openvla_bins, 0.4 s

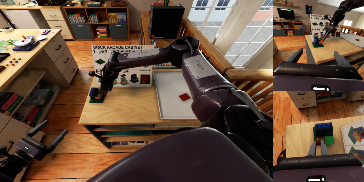R -233 17 680, -49 53 69, 2 -78 62, 14. L -379 170 487, 36 -59 72, 93 29 -23, 110. Base. Head -31 51. Camera 617, 0 -63 -78

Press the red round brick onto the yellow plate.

129 131 131 128 129 127 0 128 128 128 128 128 128 255 128 128 128 128 128
